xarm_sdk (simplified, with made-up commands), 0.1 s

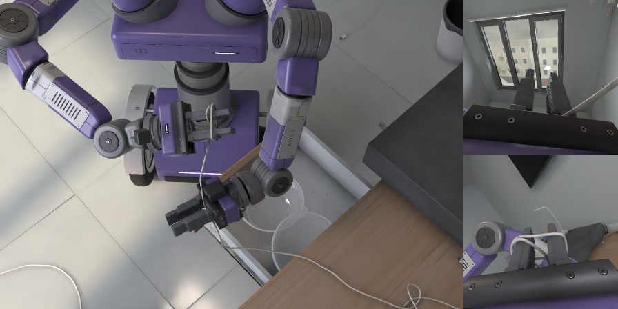R 502 121 453, -2 96 28, 90 14 -42, 23. L 624 19 261, 52 -85 0, 82 50 27, 22. Camera 1111 191 1410, -49 -5 -87, -6 100 -3
right.set_servo_cartesian([502.4, 121.2, 452.7, -55.9, -59.6, -29.1])
right.set_gripper_position(205)
left.set_servo_cartesian([623.8, 18.8, 261.1, 89.7, 74.3, 31.0])
left.set_gripper_position(200)

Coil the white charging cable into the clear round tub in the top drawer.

right.set_servo_cartesian([502.5, 121.2, 456.7, -23.2, -72.1, -64.3])
right.set_gripper_position(567)
left.set_servo_cartesian([623.8, 18.6, 261.1, 89.7, 74.3, 31.0])
